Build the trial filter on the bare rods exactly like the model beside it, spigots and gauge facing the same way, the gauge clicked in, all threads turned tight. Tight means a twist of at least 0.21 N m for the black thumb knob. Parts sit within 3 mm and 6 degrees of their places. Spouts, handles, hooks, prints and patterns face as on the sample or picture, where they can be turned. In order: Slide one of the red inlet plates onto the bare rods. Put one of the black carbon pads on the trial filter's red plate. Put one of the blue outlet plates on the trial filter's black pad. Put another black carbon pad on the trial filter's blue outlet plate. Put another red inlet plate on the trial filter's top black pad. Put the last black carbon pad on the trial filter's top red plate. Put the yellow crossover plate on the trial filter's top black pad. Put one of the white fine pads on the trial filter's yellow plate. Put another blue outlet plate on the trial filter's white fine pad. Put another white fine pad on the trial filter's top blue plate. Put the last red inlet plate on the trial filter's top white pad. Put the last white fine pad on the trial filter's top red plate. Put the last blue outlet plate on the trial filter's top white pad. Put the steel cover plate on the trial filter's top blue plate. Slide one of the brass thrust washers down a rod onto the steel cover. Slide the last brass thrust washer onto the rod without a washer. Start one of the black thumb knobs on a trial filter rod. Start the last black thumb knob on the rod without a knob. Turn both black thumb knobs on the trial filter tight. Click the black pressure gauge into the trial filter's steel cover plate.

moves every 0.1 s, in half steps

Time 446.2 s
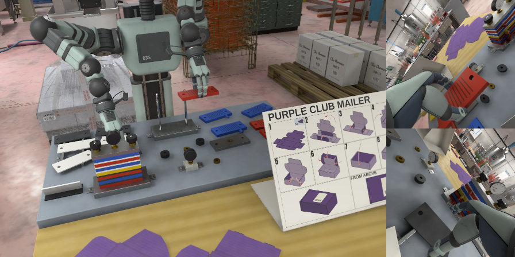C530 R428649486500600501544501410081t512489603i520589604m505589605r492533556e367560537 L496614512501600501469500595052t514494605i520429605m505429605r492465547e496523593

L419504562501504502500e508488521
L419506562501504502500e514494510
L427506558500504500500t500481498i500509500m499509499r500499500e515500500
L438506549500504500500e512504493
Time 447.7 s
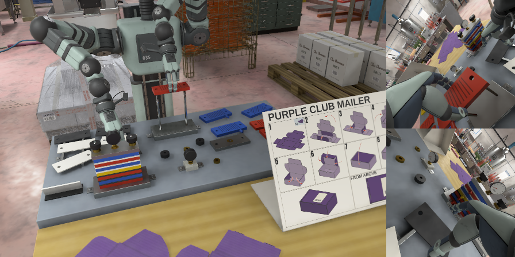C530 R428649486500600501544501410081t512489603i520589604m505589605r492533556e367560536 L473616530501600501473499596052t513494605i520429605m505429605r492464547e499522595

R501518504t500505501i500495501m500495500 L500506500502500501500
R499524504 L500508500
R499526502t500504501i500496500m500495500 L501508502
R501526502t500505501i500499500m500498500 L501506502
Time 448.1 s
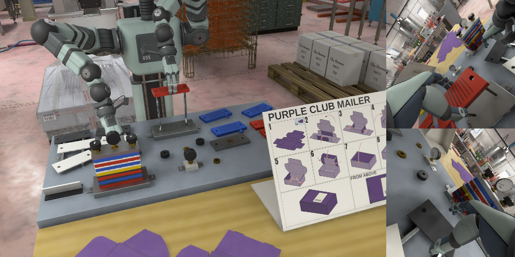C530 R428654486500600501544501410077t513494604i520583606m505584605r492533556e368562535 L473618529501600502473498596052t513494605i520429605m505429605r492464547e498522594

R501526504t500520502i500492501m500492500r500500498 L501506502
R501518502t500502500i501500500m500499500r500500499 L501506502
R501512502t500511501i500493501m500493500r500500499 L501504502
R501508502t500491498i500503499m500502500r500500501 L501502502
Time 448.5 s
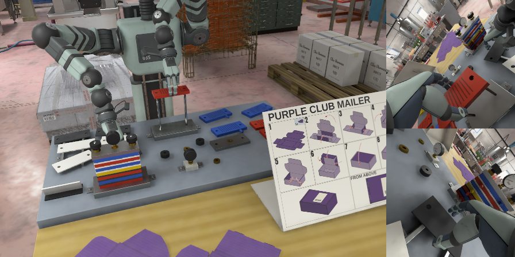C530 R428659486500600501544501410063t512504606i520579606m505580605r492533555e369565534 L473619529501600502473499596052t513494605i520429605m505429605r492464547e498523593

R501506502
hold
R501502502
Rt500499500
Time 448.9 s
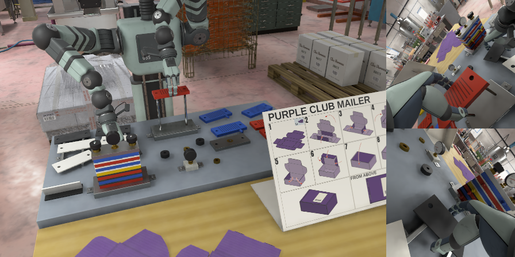C530 R428660486500600501544501410072t512497604i520582605m505581605r492533556e369565533 L473619529501600502473498596052t513494605i520429605m505429605r492464547e498523592

hold
hold
Rt500505500i500496500m500497500 L501510504498502501500t501484499i499508500m500508499
Ri500494500m500495500 L499524504t500486499i499507500m500507499
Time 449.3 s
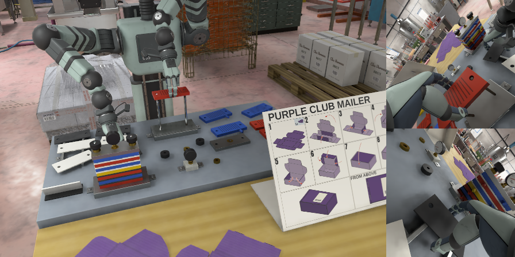C530 R428660486500600501544501410068t512499604i520579605m505580605r492533556e369565533 L473621529500600501474499597052t513494605i520429606m505429605r492464547e498523592

Rt500505500 L499528502t500488499m500506499
Rt500505500i500495500m500495500 L501530502i500506499
Rt500505500i500494500m500495500 L501542502t500489500
Rt500505500m500495500 L501554502t500490500i500505500m500505500
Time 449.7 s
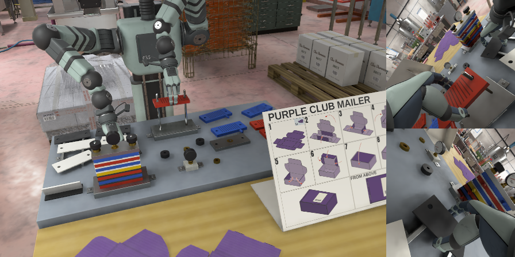C530 R428660486500600501544501410059t512503604i520574605m505575605r492533556e369565533 L472630529500600501474499597053t513494604i520429605m505429605r492464547e496527587

Rt500502500i500499500m500499500 L501566502
Rt500507500i500498500m500498499r500500499 L501576504e488550440
Rt501510500i500497500r500500497 L501580502e499562433
Rm500497499 L503578503t501490500e504568437
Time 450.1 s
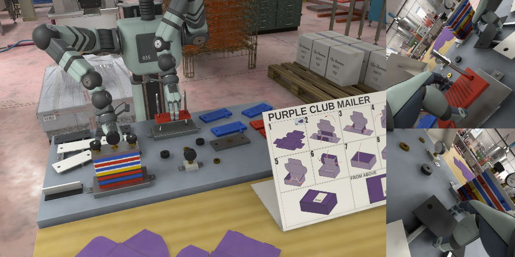C530 R428660486500600501544501410058t513504604i520574605m505575605r492534554e369565533 L472647530500600501474499597053t513494605i520429606m505429606r492464547e493537574

Rt501510500i499494500m500495500 L503562503e511562447
Rt500509500r500500498 L501544504e516550461
Rr500500498 L501524504i499504500m500504499e516534475
L501508502e515520486
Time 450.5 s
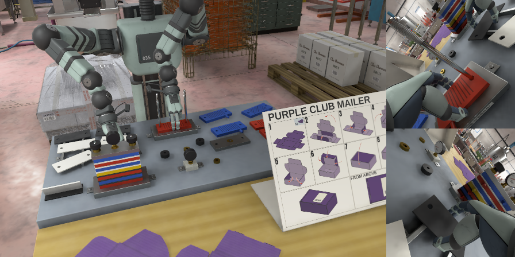C530 R428660486500600501544501410057t513504604i520574605m505574605r492534551e369565533 L472655530500600501474499597053t513494605i520429605m505429605r492464547e496548566

Ri500495500r500500498 L501500502
hold
hold
Rr500501498
R501494502 L501502502t500493500i500504500m500503500
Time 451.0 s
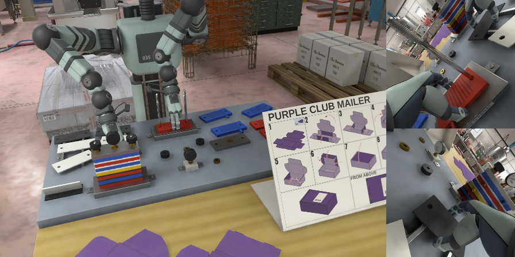C530 R428660486500600501544501410057t513504604i520574605m505574605r492534549e369565533 L472655530500600501474499597053t513494605i519429606m505428605r492464547e497548565

R501482502 Lt500498500i500501500m500501500
R501468502 L501500502t500501500i500499500m500499500
R503460505r500501499
R504452507e492482512 Lt500501500i500499500m500499500
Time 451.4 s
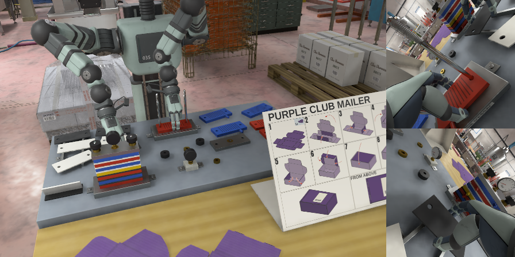C530 R428653486500600501544501410057t512504604i520574605m505574605r492535548e368562535 L472655530500600501474499597056t513496605i519427605m505427605r492464547e497548565

R508446509 Li500499500m500499500
R511442512 L501496502t500503500i500497500m500497500
R518438518500502500500 L501494502t500505500i500494500m500493500r500501502
R520434523500504500500 L501490502m500494500r500502505
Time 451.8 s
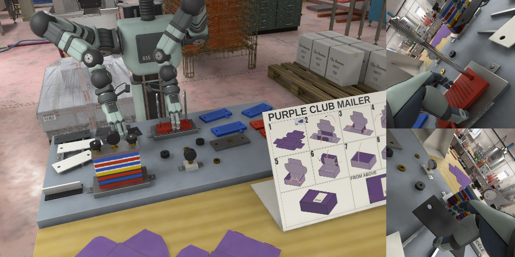C530 R431640489500600501544500410057t512504604i520574605m505574605r492535547e367556539 L472655530500600501474499597064t513500605i520423606m505423605r492465548e497548565

R524432526 L501472502r500502506
R524432526500502500500 L499450504r500501505
R526436526500504500500 L499422504i500499500r500500504
R527438529 L501402504
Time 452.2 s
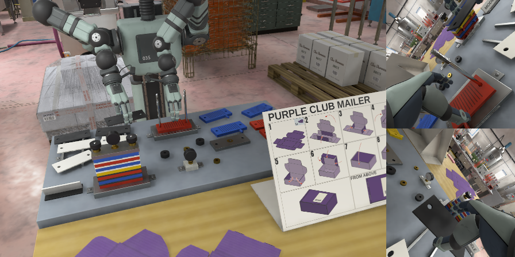C530 R436626494500600500541500409057t512504604i520574605m505574605r492535547e370546543 L472642530500600501474499597068t513501605i520421606m505420605r492466554e499540571

R530442532499504502500 L501396504502500501500
R536446535500504500500 L501394504
R544462542500504500500e535474508 L505394504500502500500e539456559
R549482548500506500500 L513398506500512500500
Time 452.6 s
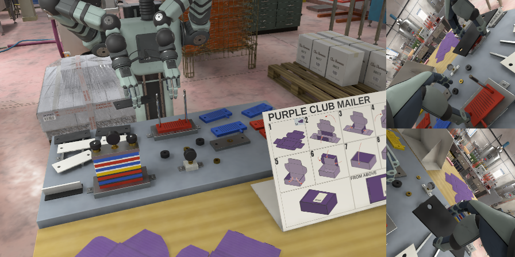C530 R445616502500600500538500408057t512504604i520574605m505574605r492535547e376539547 L473618530500600501476499597068t513501605i520420606m505420605r492466555e507528585

R552494551500506500500 L548428514499542502500
R554496551500506500500 L583462524499572502500
R556500550501506502500 L601486532499584502500
R551502548501506502500 L603500534500586500500
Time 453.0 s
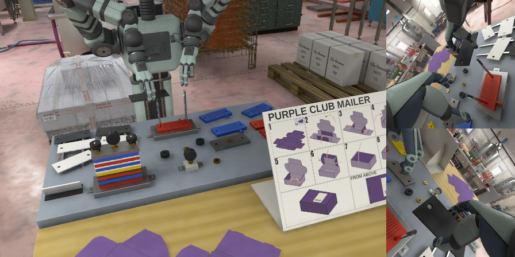C530 R456616513500600501534501406057t512504604i520574605m505574605r492535547e389533549 L490611535499600501528499596068t513501605i520420606m505420605r492466555e539531602

R547504547500506500500 L596512543500588500500
R542504548501506498500 L592520556498590499500e611600578
R541504545501506498500 L588534555498588501500
R538502540500504500500 L587546546498582501500
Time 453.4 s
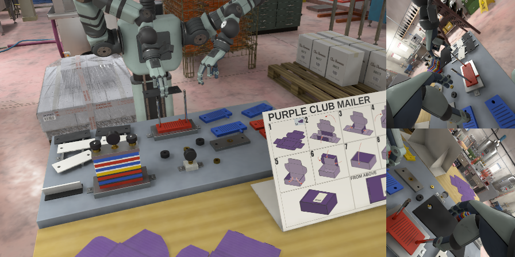C530 R467617523500600501530501405057t512504604i520574605m505574605r492535547e402530552 L511617546498600501581501558068t513501605i520420606m505420605r492466555e563551618

R530502532500504500500 L585552537498578499500
R524502526500504500500 L580554534499576498500
R517500520 L577556535499576498500
R512500516500502500500 L579554536498578499500
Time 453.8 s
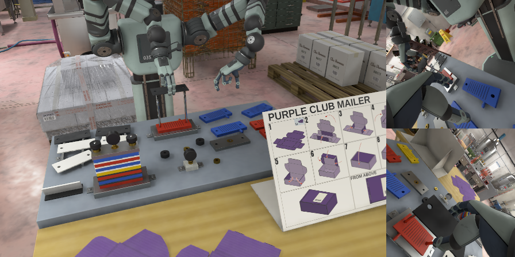C530 R472617528500600501528501404057t512504604i520574605m505574605r492535547e411529555 L530629553499600501600501504068t513501605i520420606m505420605r492466555e564554616

R505500512 L581552536498578499500
R501500504 L580552534498576499500
L572548531498570499500e438468407
L563542527499562498500e427472408
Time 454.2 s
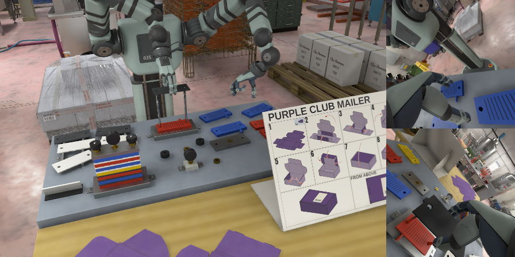C530 R473618529500600501527501404057t512504604i520574605m505574605r492535547e412529556 L547640560498600501587502451068t513501605i520420606m505420605r492466555e554547599

L559538526497556497500e423486407
L557536527499554498500e429506408
L553532526499550498500e439526416
L539524518498538499500e458532438
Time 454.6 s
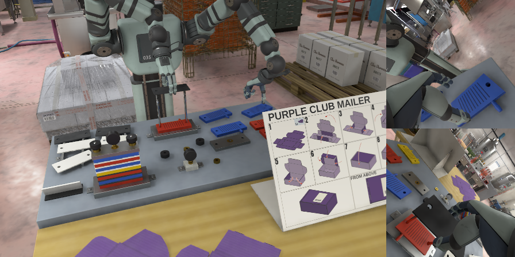C530 R473618529500600501527501404057t512504604i520574605m505574605r492535547e412529556 L559649565499600501563501422068t513501605i520420606m505420605r492466555e539548579

L522514511500524500500e476528462
L508504507500510500500e490516483
hold
hold
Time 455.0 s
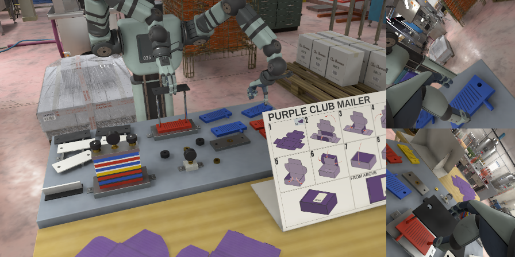C530 R473617529500600501527501404057t512504604i520574605m505574605r492535547e412529556 L561650566499600501557502418068t513501605i520420606m505420605r492466555e535551574

hold
R498498501
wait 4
R496500501 L496500501
R494500500
hold
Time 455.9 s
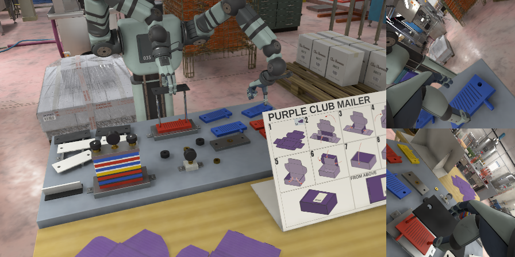C530 R473617529500600501527501404057t512504604i520574605m505574605r492535547e412529556 L561650566499600501557501418068t513501605i520420606m505420605r492466555e535551574

hold
hold
R498500501499500498500 L496512501498502499500
R498502501 L496528501e501524484
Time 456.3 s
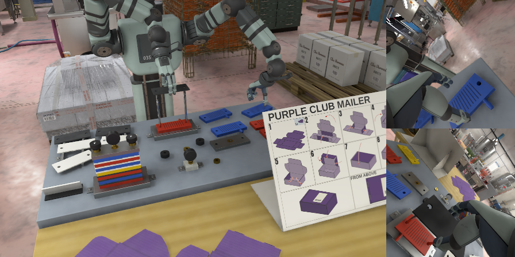C530 R472618528501600500527500404057t512504604i520574605m505574605r492535547e412529556 L561652566499600500556501417068t513501605i520420606m505420605r492466555e535552574

R496502501501500496500 L496536501e502534480
R498504501 L496536499e502536480
R498506501 L496528501e502528486
R498506501 L499516502e502520492
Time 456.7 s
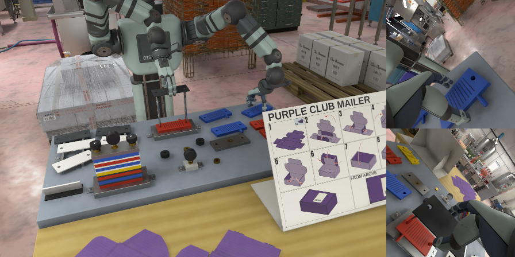C530 R472619528502600501527500404057t512504604i520574605m505574605r492535547e411530555 L560659566499600500556501417068t513501605i520420606m505420605r492466555e535558570

R497506503 L499508502e500514494
R498506501 L498504501
R498506501
R498506501
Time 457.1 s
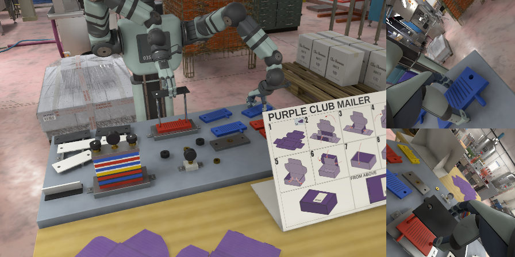C530 R472620528502600501527500404057t512504604i520574605m505574605r492535547e412530554 L560660566499600500556501417068t513501605i520420606m505420605r492466555e535560569

R498504501
hold
hold
R498510501t501511500i500494500e504510487 Lt500499500i500501500m500502500
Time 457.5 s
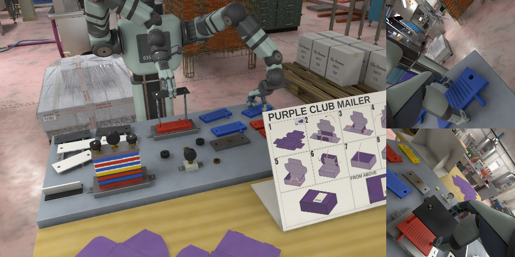C530 R472621528502600501527500404057t512504604i520574605m505574605r492535547e412531554 L560660566499600500556501417068t513501605i520420606m505420605r492466555e535560569

R496520501t501517499i500491500m500492499 Lt500495500i500504500m500505500
R496526501t501519499i499490500m500491499
R498528501t501520499m500490499r500501500 Lt500496500i500504500m500505500
R498530501i499490500 Lt500496500i500504500m500505500
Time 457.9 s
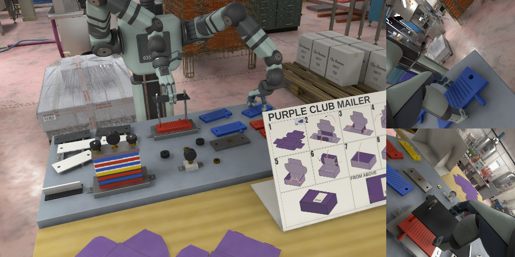C530 R472627528502600501527500404055t513505604i520573605m505573605r492536547e415534551 L560660566499600500556501417059t513497605i520425605m505426605r492466555e535560569

R497536503m500492499 Lt500496500i500504500m500505500
R498544501 Lt500496500i500504500m500505500
R498554501 Lt500501500i500504500m500499500
R498558501 Lt500499500i501500500m500501500
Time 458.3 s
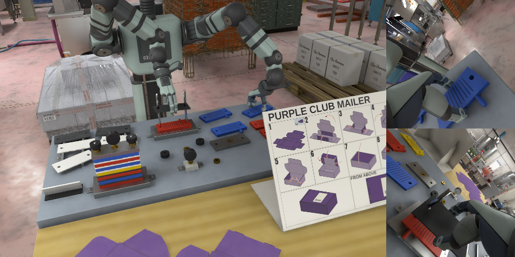C530 R472638528502600501527500404055t513505605i520573605m506573605r492536547e420539548 L560660566499600500556501417055t513496605i520428605m505428605r492466555e535560569

R498556501 Lt500492500i500502500m500504499r500500499
R498554501 Lt500484499i500505500m500507499r500500497
R498554501 Lt501481499i499508500m500509499
R498546501499500498500e520540481
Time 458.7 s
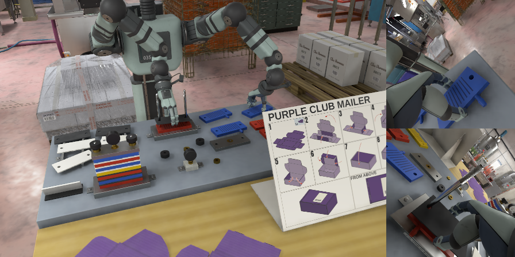C530 R472651529502600501527500404055t513505605i520573605m506573605r492536547e427547544 L560660566499600500556501417052t513493605i520428606m505429605r492466553e535560569

R498534501 Lt501482498i499509499m500510498r500500498
R498518501 Lr500500498
R498508501 Lr500500498
Lr500500498
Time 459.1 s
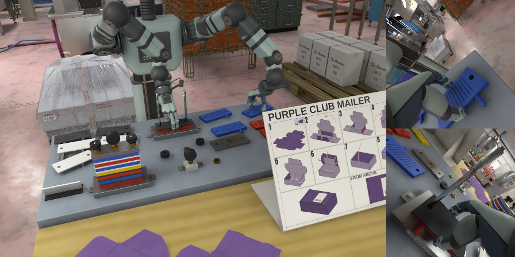C530 R472655528503600500527500404055t513505605i520573605m506573605r492536547e429551542 L560660566499600500556501417052t513494605i520429605m505429605r492466550e535560569

hold
Lr500499498
hold
Rt501514499i500492500m499494499 L498494501
Rt500505500i500497500m500498500 L497478503r500499499
Rt500499500i500501500m500501500 L495458503e489480503
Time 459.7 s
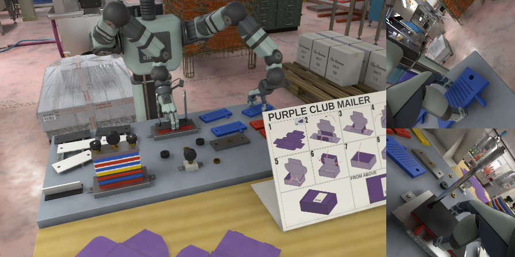C530 R472655528503600501527500404056t513505604i520573605m505573605r492536547e429551542 L560659566499600500556501417052t513494604i520429605m505429605r492465548e535559569

R497498503 L484444497501490498500e492468512
Ri500501500m500501500 L471438492500476500500
Rt500499500i500501500m500501500 L453440484500458500500
R498496501t500498500i500503500m500503500 L436444477500442500500
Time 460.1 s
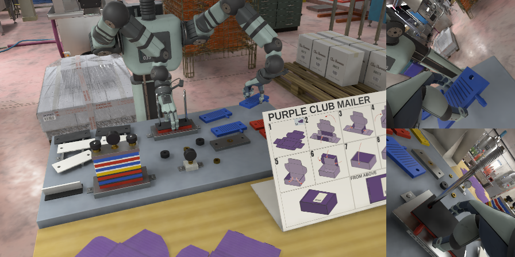C530 R472654529503600501527500404060t513503604i520575605m505575605r492536547e429551542 L555646563500600500571500429052t513494604i520429605m505429605r492464548e535549576

R498494501t500495500i500505500m500506500r500499502 L427448472500434500500
R498490501t500496500m500505500r500499504 L422450469500430500500
R498474501r500499504 L420450468500428500500
R498452501r500499505 L420450468500430500500
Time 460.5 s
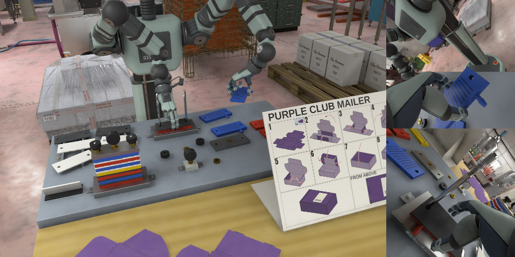C530 R472652529503600501527500404069t512498604i520580605m505580605r492535551e428549543 L538635556500600500597500474052t513494604i520429605m505429605r492464548e539538591

R497424503r500499504 L419450470500430500500
R497406503r500499503 L421450471500428500500
R497396503r500499502 L422450469500428500500
R498396501e444450529 L422450469500430500500
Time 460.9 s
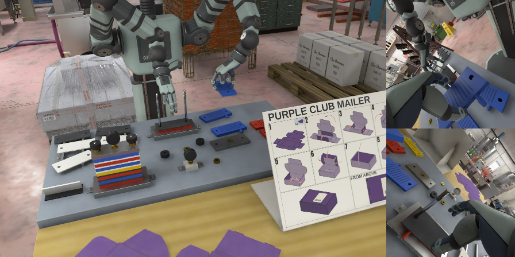C530 R472632529503600500527499404069t512498604i520580605m505580605r492534555e418536550 L521625549501600501596499528052t513494604i520429605m505429605r492464548e536528603

R494396500e441458531 L420452466500428500500
R484402499e439462530 L419456464500426500500
R450430494499498502500 L418464461500426500500e435468516
R420462483499496502500 L415472456498426499500e418472501
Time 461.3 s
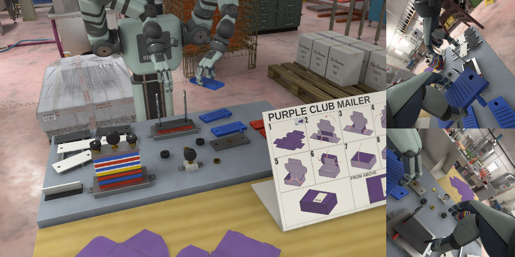C530 R467613528502600500528499404069t512498604i520580605m505580605r492534555e403528556 L504616542501600502567498574052t513494604i520429605m505429605r492464548e523520610

R414490460 L413484454498424499500
R422508440500498500500 L414496458500424500500e381486480
R423524434 L419502470499428502500e404498485
R419536435499498502500 L423502484498432501500e425504486
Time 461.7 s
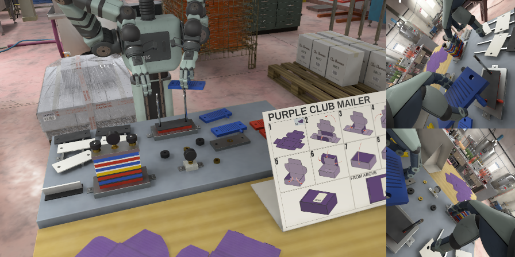C530 R449614516502600500529500404069t512498604i520580605m505580605r492534555e383532551 L486615533502600502517497599052t513494604i520429605m505429605r492464548e500517607

R411542443499496502500 L436502490498440501500e439510480
R400546450 L448502491498450501500e454514472
R390548457500498500500 L463502491499464502500e473512471
R381548465 L475500493499478502500e487510473
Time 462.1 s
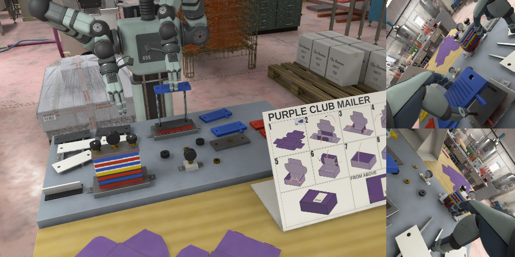C530 R427624504501600501531501405069t512498604i520580605m505580605r492534555e361546549 L474616530501600501479499598052t513494604i520429605m505429605r492464548e490519603

R376546481498498501500 L490500497500490500500e497508482
R376544497 L499498502
R391540522499498502500
R411536541
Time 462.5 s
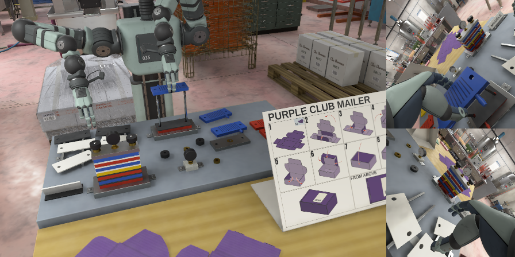C530 R400634503501600501533500405069t512498604i520580605m505580605r492534555e336567561 L472616529501600502475499597052t513494604i520429605m505429605r492464548e489520601

R425536549499498502500
R433540559499496502500e461670578
R436542569e482652591
R441538566e494598592
